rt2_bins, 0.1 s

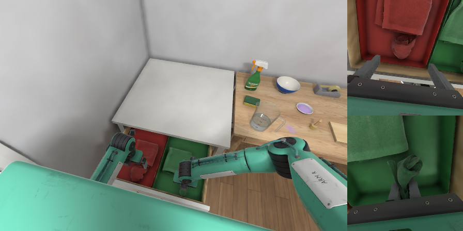R 368 21 681, 0 0 -100, -1 -100 0, 16. L 380 283 791, 0 -2 -100, -2 -100 2, 110. Base. Head 14 52. Camera 127 19 1575, 60 15 -79, 24 -97 0

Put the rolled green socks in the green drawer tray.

0 128 127 126 128 128 128 222 128 128 128 128 128 128 0 128 128 128 128 128
